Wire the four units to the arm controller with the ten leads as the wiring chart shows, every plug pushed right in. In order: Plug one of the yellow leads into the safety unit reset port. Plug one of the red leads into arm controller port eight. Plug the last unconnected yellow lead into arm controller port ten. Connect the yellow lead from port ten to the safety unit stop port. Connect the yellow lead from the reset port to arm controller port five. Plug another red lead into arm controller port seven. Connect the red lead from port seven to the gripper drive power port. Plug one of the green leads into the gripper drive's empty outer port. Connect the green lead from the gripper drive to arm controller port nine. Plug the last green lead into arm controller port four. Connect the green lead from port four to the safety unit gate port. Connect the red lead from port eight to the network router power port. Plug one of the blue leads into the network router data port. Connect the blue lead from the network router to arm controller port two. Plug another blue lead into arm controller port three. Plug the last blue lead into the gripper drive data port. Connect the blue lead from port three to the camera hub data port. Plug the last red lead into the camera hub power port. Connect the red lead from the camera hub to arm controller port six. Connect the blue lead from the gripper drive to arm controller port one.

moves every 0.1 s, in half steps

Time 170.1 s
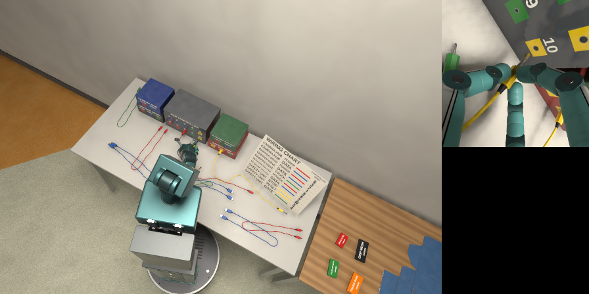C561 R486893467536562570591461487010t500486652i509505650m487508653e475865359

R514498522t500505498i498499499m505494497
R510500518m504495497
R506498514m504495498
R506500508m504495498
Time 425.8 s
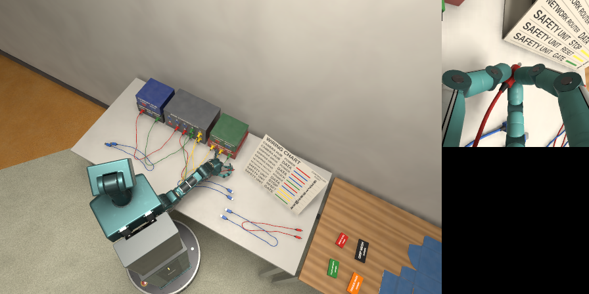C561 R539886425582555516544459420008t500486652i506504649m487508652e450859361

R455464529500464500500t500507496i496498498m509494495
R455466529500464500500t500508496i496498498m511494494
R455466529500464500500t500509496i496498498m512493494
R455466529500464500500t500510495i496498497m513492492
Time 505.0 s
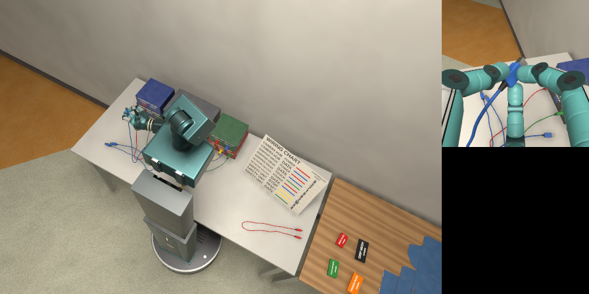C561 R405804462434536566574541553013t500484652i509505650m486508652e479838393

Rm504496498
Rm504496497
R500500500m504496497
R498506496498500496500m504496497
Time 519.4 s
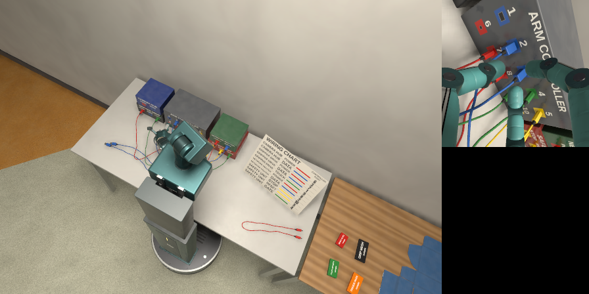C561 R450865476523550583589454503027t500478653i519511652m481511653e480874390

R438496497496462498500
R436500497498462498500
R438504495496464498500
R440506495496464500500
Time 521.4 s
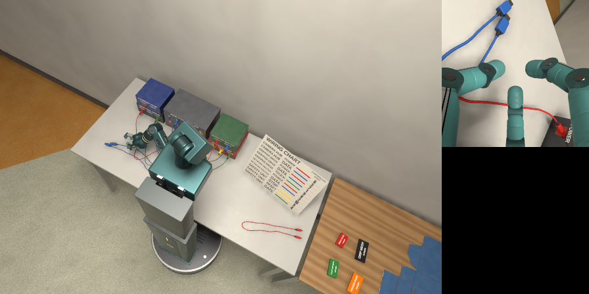C561 R386889469424556532506458590027t500478653i519511652m481511653e466866412

R456534499498468500500
R462530501498470500500
R474522503500478500500
R484514502500486500500
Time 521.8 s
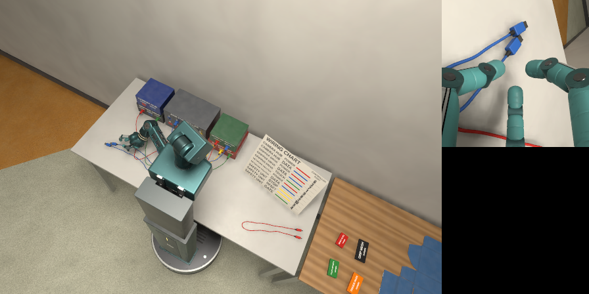C561 R379895469419556516489458590027t500478653i519511652m481511653e460861420

R492508500500492500500
hold
hold
hold
R482508502498506500500t500501500i499500501m501499500
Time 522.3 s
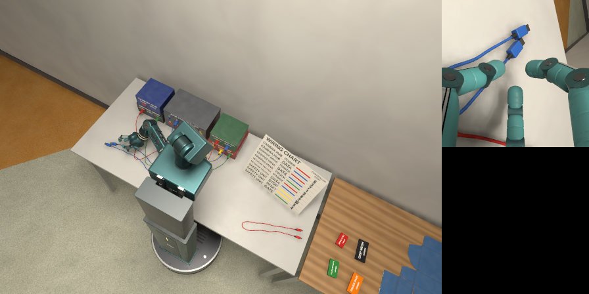C561 R378895469418556514487458590027t500478653i519511652m481511653e459859421

R462518505498512500500
R456520505500514500500i499500500
R464520505500512500500
R480520502
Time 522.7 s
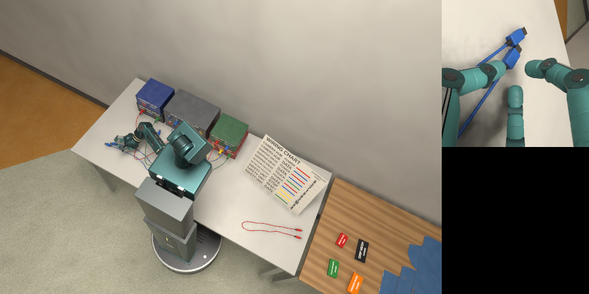C561 R370899470420556521495459591025t500479653i518510653m482510653e455857422

R492520502
R494516502
R490512500
R482506500
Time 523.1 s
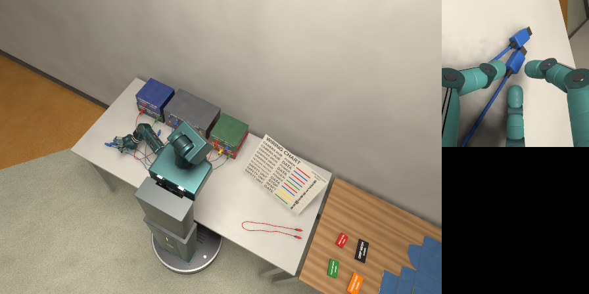C561 R368903470420556521495459591025t500479653i518510652m482510653e453856422

R476502503
R478502502
R486506502
R494506502t500499500
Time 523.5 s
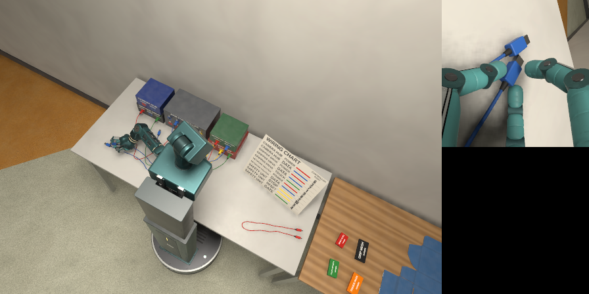C561 R363903471420556521495459591023t500480652i518510652m483510652e450853424

hold
Rt500498500
Rm499501500
Rt500501500i498499500m502499500
Rt500503501i496498500m504498500
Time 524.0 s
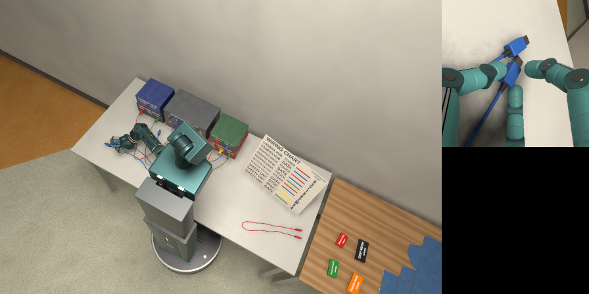C561 R363903471420556521495459591022t500481652i517510652m484509652e450853425

hold
R500504500t500501501i496498500m501500500
R500506500t500504498i494497497m506496497
R500508500t500509496i489494494m513493494
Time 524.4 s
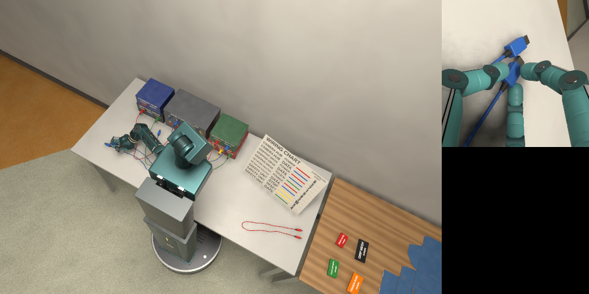C561 R363904471420556521495459591014t500483652i512507651m485508652e450853425

R500508500t500512494i486492492m517490491
R500508500
Ri494497497
hold
R500504500
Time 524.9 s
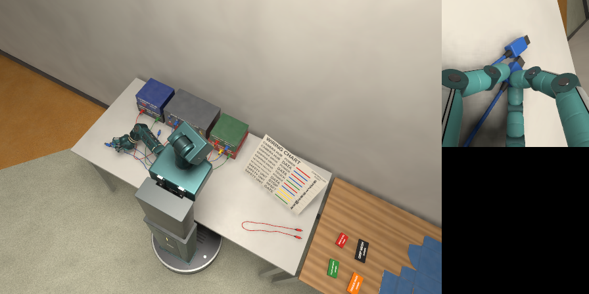C561 R363904471420556521495459591006t500484652i502501646m487508652e450853425

R502494500
R504482500
R506474500t500510496i500500501m513492493
R508474498500498500500t500508497i502501502m511494495
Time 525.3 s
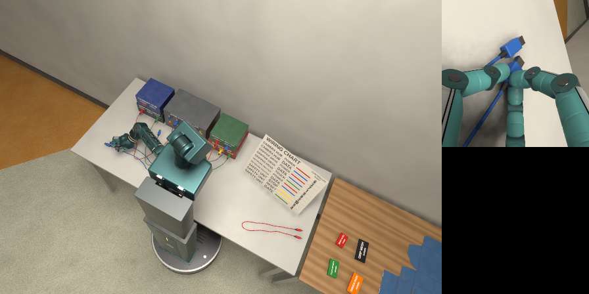C561 R363901471420556521495459591005t500484652i502501646m487508652e451854424

R508474500
R504476500
R502486500t500505498i505503502m507496497
Ri505503502m506496497
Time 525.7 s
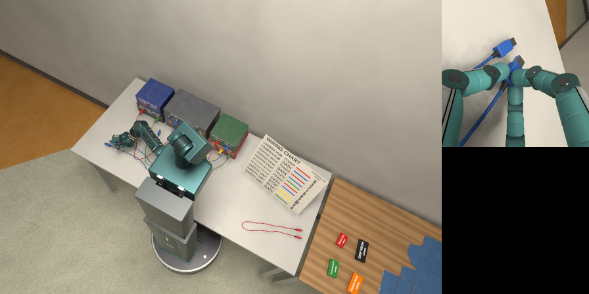C561 R365896471420556520494459591008t500484652i504502648m486508653e451854424

Rt500504498
hold
Rt500505498
R504494500502506500500
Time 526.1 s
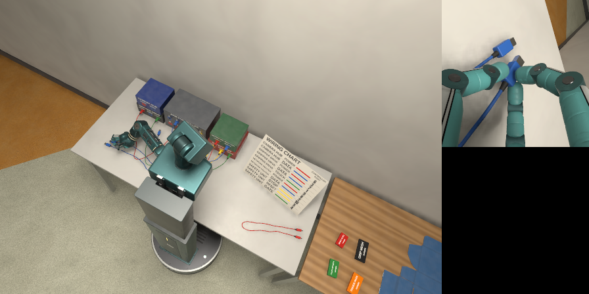C561 R365896471420556520494459591011t500483652i508505649m486508653e451854424

R510486500500514500500
R514478502500524500500
R518470506500530502500
R520468510502534502500m506497497
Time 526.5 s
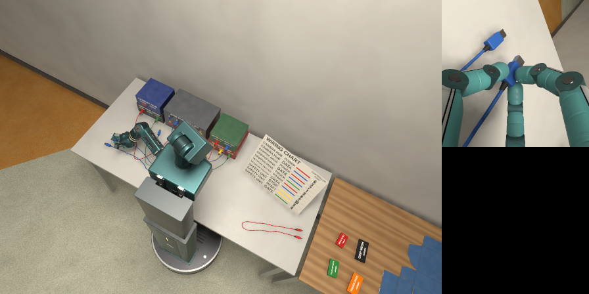C561 R368892472424556533509459591011t500483653i508505649m486508653e455859418

R522470514502536502500t500504498
R522472516500536502500
R522474518500536502500
R522478520500538500500
